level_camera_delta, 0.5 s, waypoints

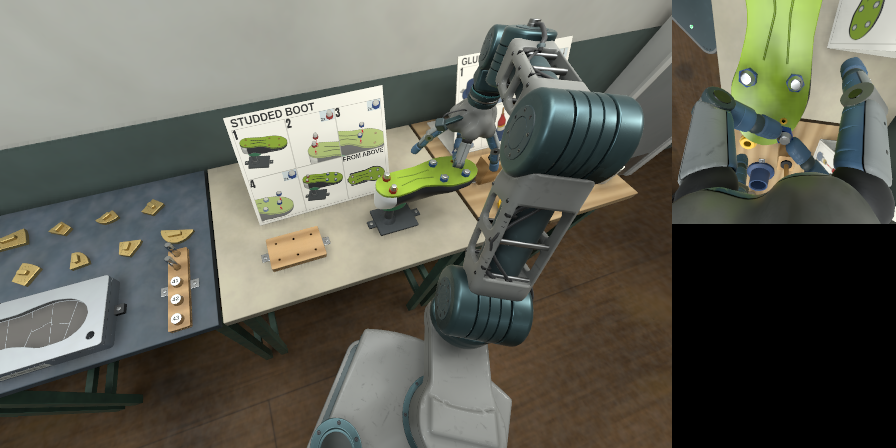R 304 510 527, 0 100 0, 31 0 95, 14, tips 0 -17 127, 99 0 155, 0 17 126, -98 0 155. Base. Head 25 57. Camera 1493, 0 84 54, 100 0 0

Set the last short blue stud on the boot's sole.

R501514499500500500486t500502499i500500500m500497498r499500500
